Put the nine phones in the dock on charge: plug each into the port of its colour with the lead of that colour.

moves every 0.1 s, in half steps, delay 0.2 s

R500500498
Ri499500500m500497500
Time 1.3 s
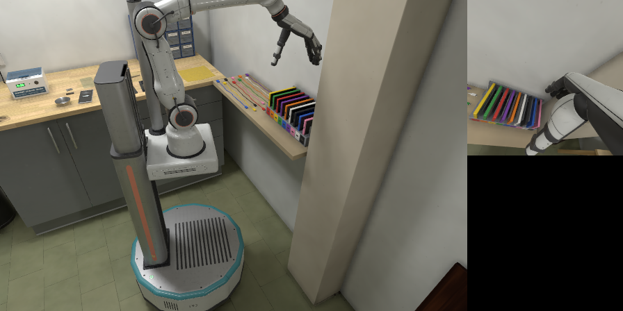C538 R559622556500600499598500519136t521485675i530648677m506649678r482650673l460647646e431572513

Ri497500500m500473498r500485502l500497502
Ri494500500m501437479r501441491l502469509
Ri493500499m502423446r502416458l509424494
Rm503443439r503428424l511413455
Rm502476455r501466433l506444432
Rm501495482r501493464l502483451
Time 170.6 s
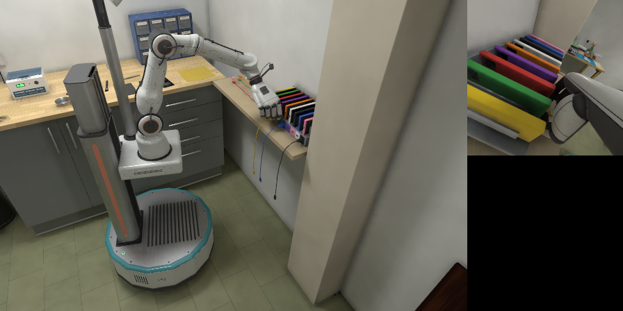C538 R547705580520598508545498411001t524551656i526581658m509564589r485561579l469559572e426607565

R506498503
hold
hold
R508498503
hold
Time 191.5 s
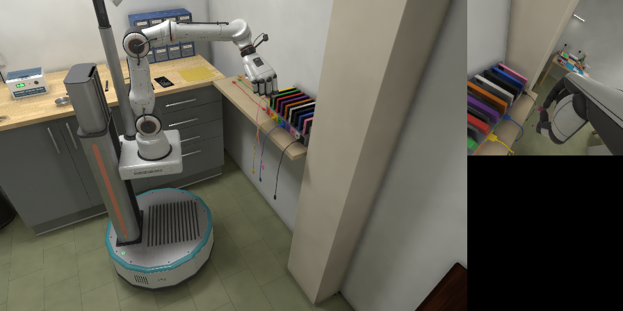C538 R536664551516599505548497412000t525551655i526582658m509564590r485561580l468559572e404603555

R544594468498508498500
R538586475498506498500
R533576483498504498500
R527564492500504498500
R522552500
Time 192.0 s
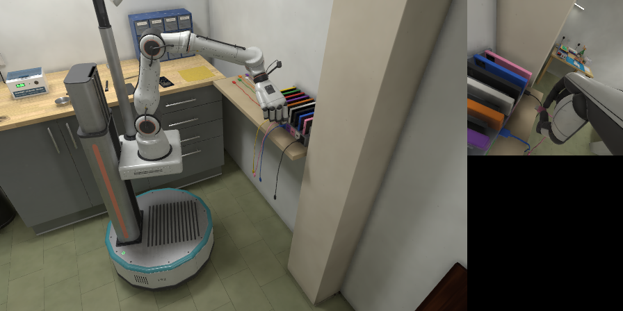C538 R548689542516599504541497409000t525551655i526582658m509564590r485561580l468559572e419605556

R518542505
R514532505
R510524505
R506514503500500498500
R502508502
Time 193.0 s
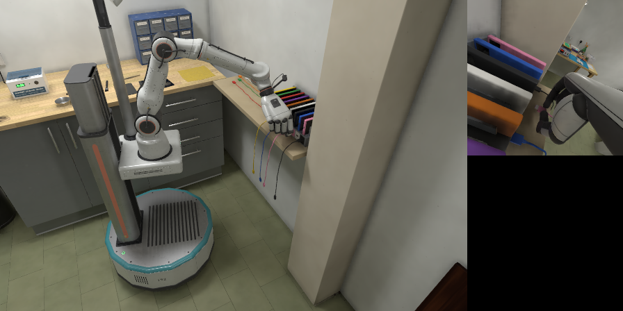C538 R555703543517599504540497408000t525551655i526582658m509564590r485561580l468559572e430608558

hold
hold
R498498500
hold
hold
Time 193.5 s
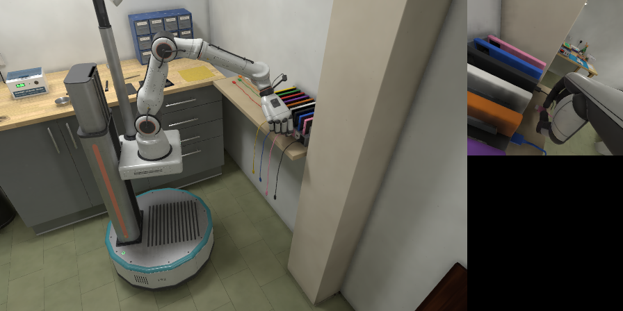C538 R555703543517599504540497408000t525551655i526582658m509564590r485561580l468559572e430608558

hold
hold
hold
hold
hold
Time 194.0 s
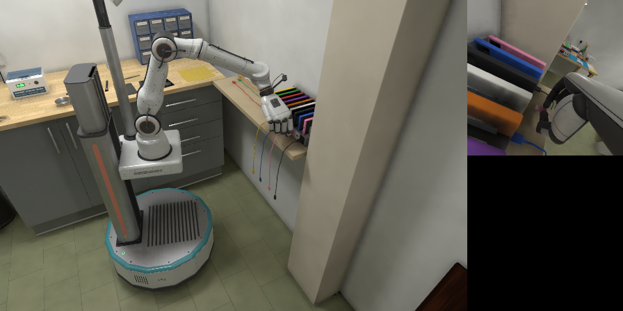C538 R555703543517599504540497408000t525551655i526582658m509564590r485561580l468559572e430608558

hold
hold
hold
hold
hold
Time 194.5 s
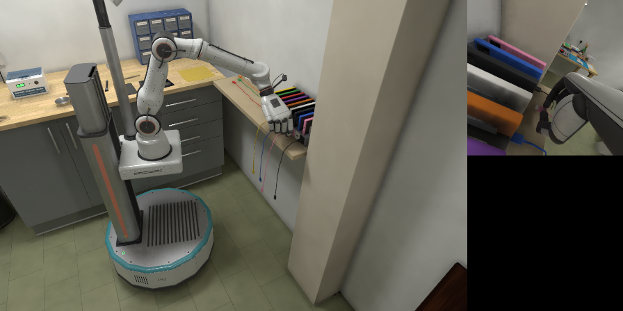C538 R555703543517599504540497408000t525551655i526582658m509564590r485561580l468559572e430608558

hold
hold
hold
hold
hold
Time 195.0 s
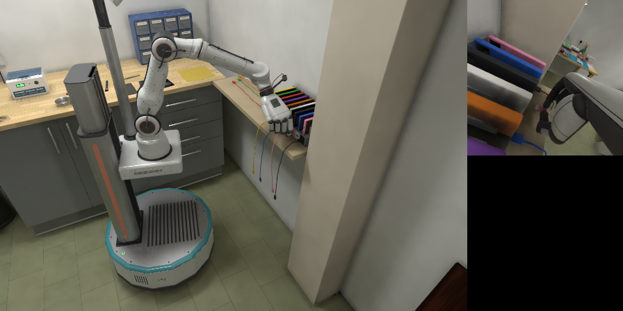C538 R555703543517599504540497408000t525551655i526582658m509564590r485561580l468559572e430608558

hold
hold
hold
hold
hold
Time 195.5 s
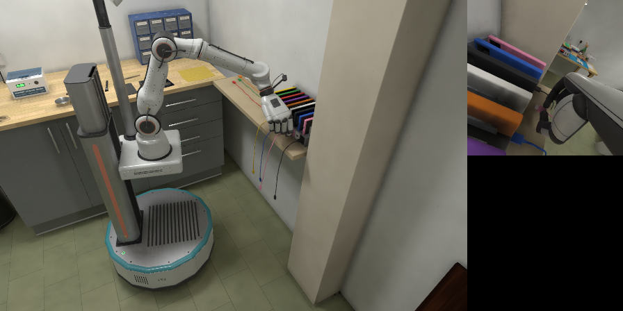C538 R555703543517599504540497408000t525551655i526582658m509564590r485561580l468559572e430608558

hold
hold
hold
R502500504500498500500
R508502505
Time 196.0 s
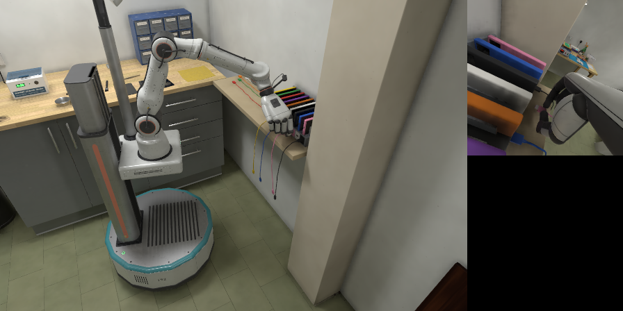C538 R555703543517599504540497408000t525551655i526582658m509564590r485561580l468559572e430608558

R515506509498496502500
R519506510498494502500
R517504511
R513502507500498500500
R506498503
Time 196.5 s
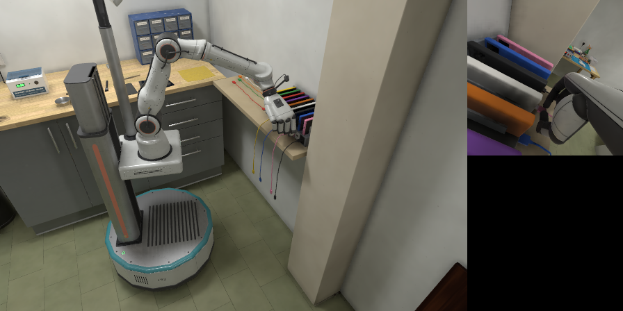C538 R559705545515599503543496410000t525551655i526582658m509564590r485561580l468559572e433609558

R502498502502498498500
hold
R500498500
hold
hold
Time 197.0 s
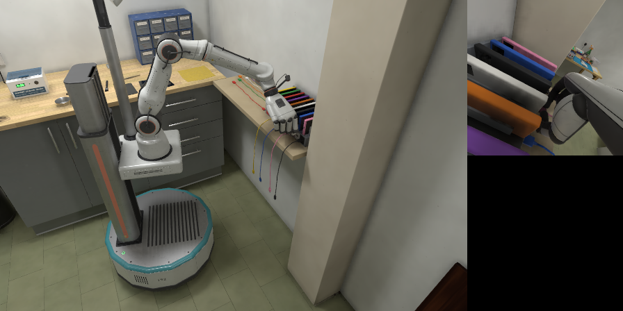C538 R560705546516599504544497410000t525551655i526582658m509564590r485561580l468559572e435610558

hold
hold
hold
hold
hold
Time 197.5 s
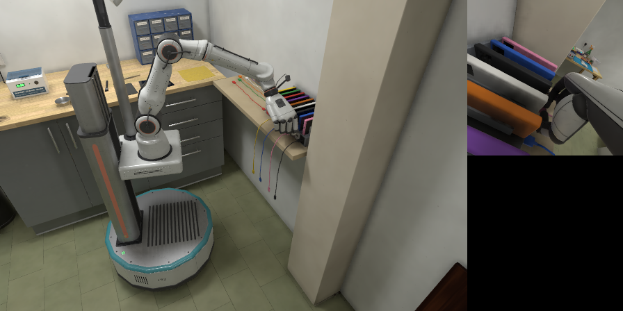C538 R560705546516599504544497410000t525551655i526582658m509564590r485561580l468559572e435610559

R500498500
hold
hold
hold
hold
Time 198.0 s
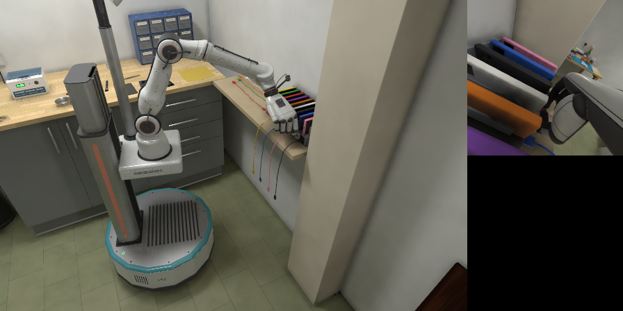C538 R561705546516599504544497410000t525551655i526582658m509564590r485561580l468559572e435610559

hold
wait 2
R502498500
R502498502
hold
hold
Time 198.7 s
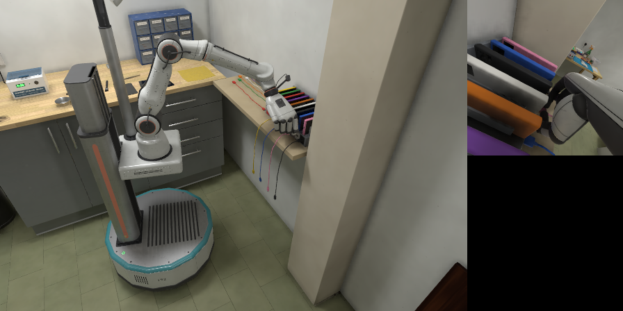C538 R561705546516599504544497410000t525551655i526582658m509564590r485561580l468559572e435610559

hold
hold
hold
hold
R502498502
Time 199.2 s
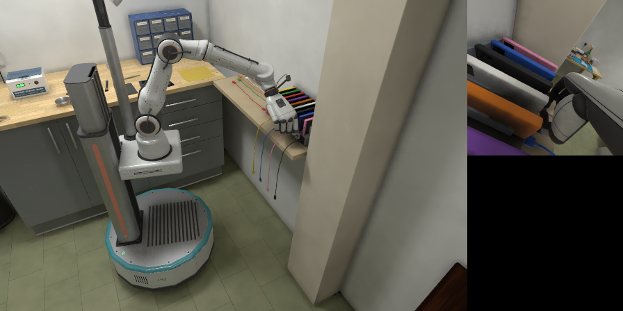C538 R561705546516599504544497410000t525551655i526582658m509564590r485561580l468559572e435610559

R504498504
R506498503
hold
R506496503
Ri504480488
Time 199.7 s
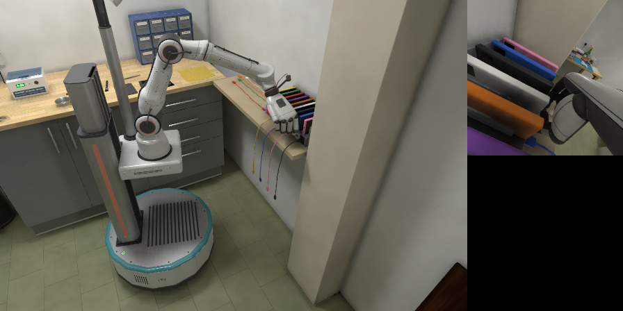C538 R561705547516599504544497410000t524551655i526582658m509564590r485561580l468559572e436610559

R504498504
hold
hold
hold
hold
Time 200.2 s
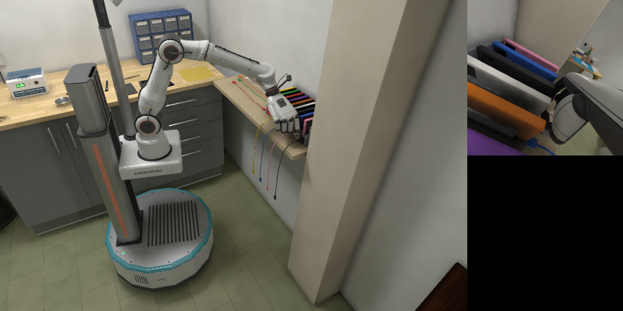C538 R562705547516599504544497410000t522552655i527582658m509564590r485561580l468559572e436611559

hold
hold
Rt506520490i502479487
hold
hold
hold
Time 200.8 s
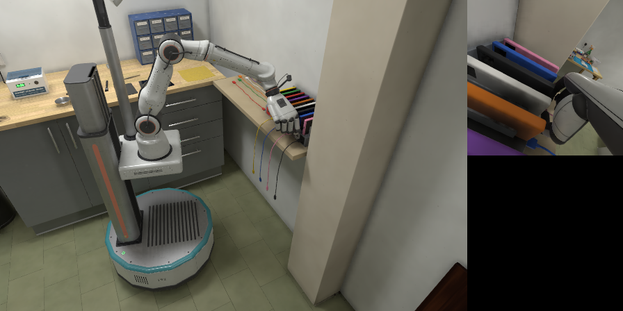C538 R562705547516599504544497410000t522552654i528582658m509564590r485561580l468559572e436611559

hold
hold
R500498504
Rt507519490i500479486
R500498506
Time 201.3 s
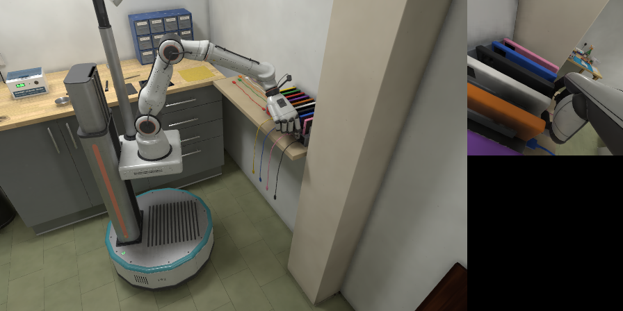C538 R562705546516599504543497410000t523553655i530582658m509564590r485561580l468559572e436611559

R498498506
R498498504
hold
R500498502
hold
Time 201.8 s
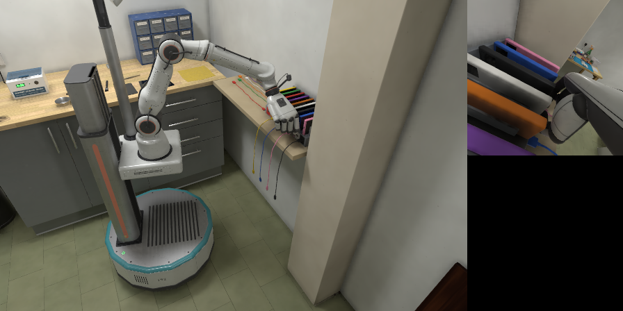C538 R562705547516599504544497410000t526551655i527582658m509564590r485561580l468559572e436611559

hold
hold
hold
hold
R498498500
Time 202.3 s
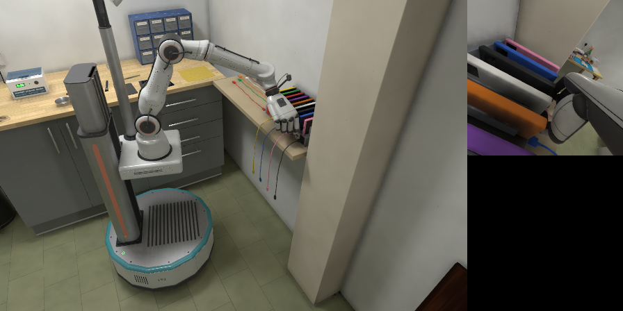C538 R562705547516599504544497410000t526551655i527582658m509564590r485561580l468559572e436611559

hold
hold
hold
hold
hold
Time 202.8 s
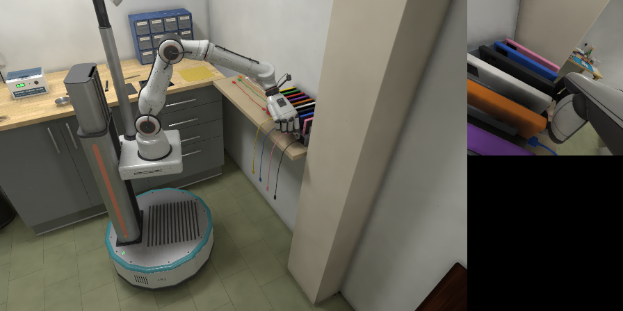C538 R562705547516599504544497410000t527551656i527582658m509564590r485561580l468559572e436611559

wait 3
Rt502514493i502486492
Rt500503498i500497498
R500498502t500499500i500501500
Rt500498500i500502500
Rt500497500i500502500
Rt500496500i500503500
Rt499494500i499506500m500499506r500497504l501498504
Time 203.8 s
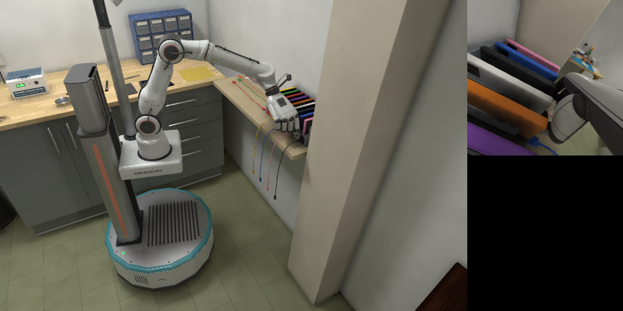C538 R562705548516599504544497410001t526551655i526583658m509564590r485561580l468559572e436611559

Ri499505499m500498510r500496505
Rt499498500m500498511r500497510l501498508
Rt499500499m499500508l501499506
Rm499500506r500500506
R498498498r500500503l501500502
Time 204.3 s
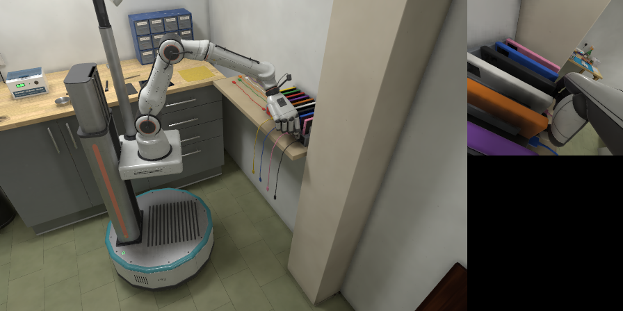C538 R562705548516599504544497410009t526544655i525589657m509561599r486557585l469557577e436611559

Ri499499500r500500503l501500502
Rr500500503l500500503
R498498498l500500502
Rm500501501l501499502
R496496498
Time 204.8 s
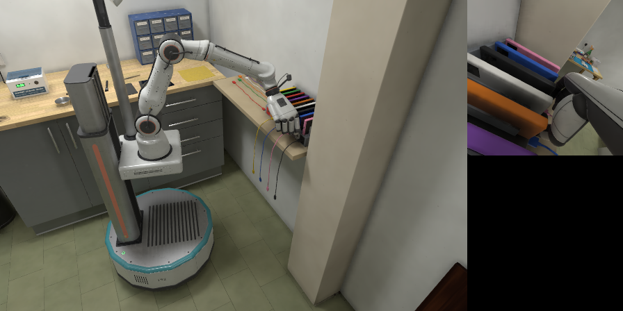C538 R562705548516599504544497410009t525545654i525589657m509561605r486557593l470556583e436611559

R494494497500502500500
R487492493
R479494488502504498500
R475496486504506498500
R479502490504506498500
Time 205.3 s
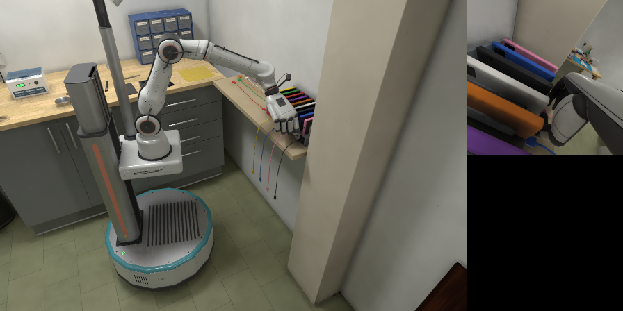C538 R561704547516599504543497410009t525545654i525589657m509562605r486557594l470555585e435610559

R487504493
hold
hold
R498498500
hold
R498500500
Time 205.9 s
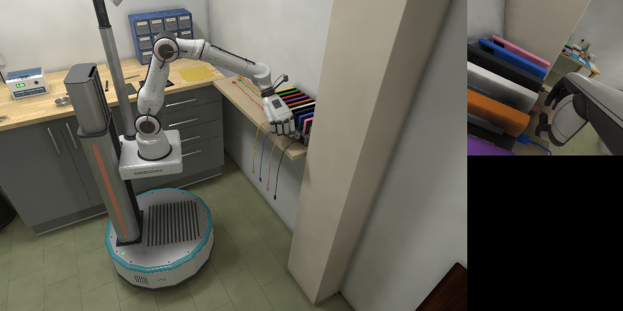C538 R557705545517598506540498408009t525545654i525589657m509562605r486557594l470555585e432609558

R498504500
R498508498
R500510498
R500508498
hold
hold
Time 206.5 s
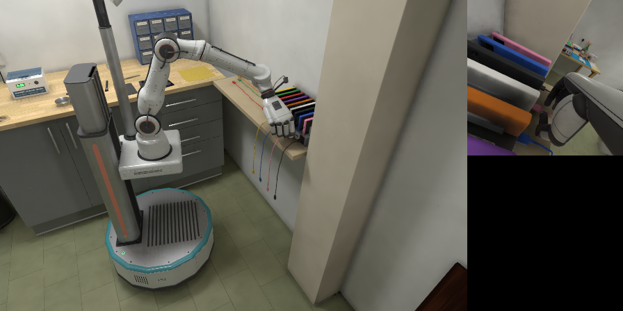C538 R557707545517598506540498408009t525545654i525589657m509562605r486557594l470555585e432609558

Ri500498499
Rt500505500i501494499
hold
Ri501495500
Rt499502500i500495500
Rt499502500i500495500
Ri500495500
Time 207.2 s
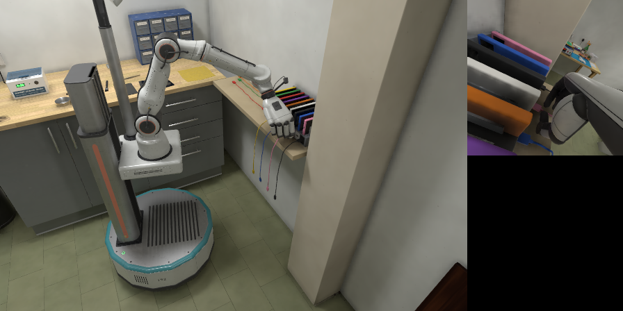C538 R557707544517598505540498408002t525549654i526584656m509562605r486557594l470555585e433609558

Rt500503500i500495500
Rt501504500i501495500
Ri501494499
Rt500504500i501494499
Rt500504500i501495499
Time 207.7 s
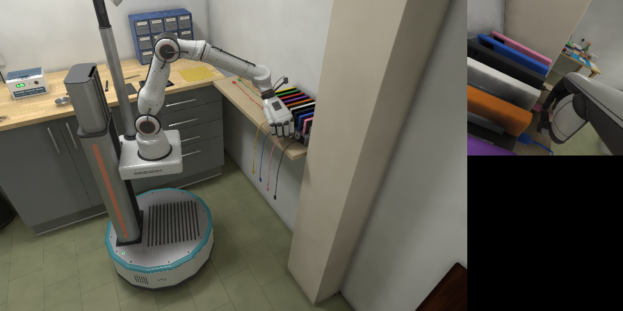C538 R557707544517598505540498408000t524553654i526578657m509562605r486557594l470555585e433609558

Rt500504500i500500499
Rt500502498i500497498r500500499l500500499
Rt501504497i501494497m500500497r500500497l500501497
R500498500m500499495r500500496
R502494502r500500496l501501496
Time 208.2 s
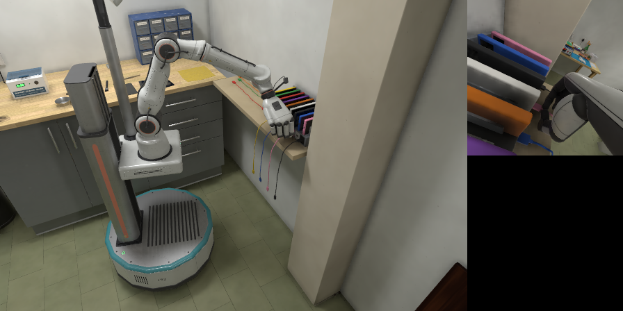C538 R557707544517598505540498408000t524556655i527576657m509562606r486557594l470555585e433609558

R504494504m500500496r500501496
R508494505m500501497l500501497
R513496507t501504498r500501498
R515496507
R515498509m500500499
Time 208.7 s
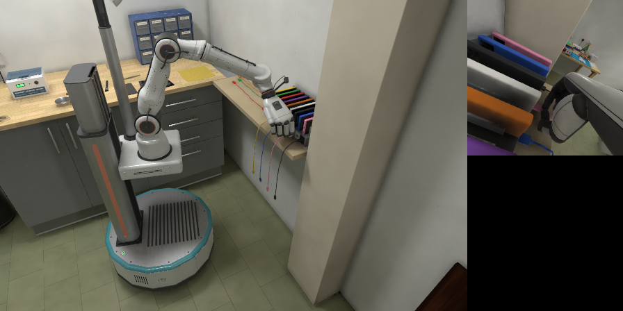C538 R558706545517598505540498408000t523555655i527574657m509562599r486558588l470557580e433609558

R513498509
R513496509
hold
R511496509500498500500
hold
